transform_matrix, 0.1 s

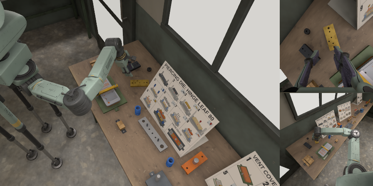R 671 301 931, 29 19 -94, -1 -98 -20, 46. Base. Camera 906 -502 1892, -12 56 -82, 97 24 3
matrix: 0.958 -0.010 0.287 0.671 -0.067 -0.979 0.191 0.301 0.279 -0.202 -0.939 0.931; gripper: 0.046
base: 0.000 0.000 0.000

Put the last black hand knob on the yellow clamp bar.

matrix: 0.912 0.332 0.242 0.706 0.296 -0.939 0.173 0.343 0.285 -0.086 -0.955 0.925
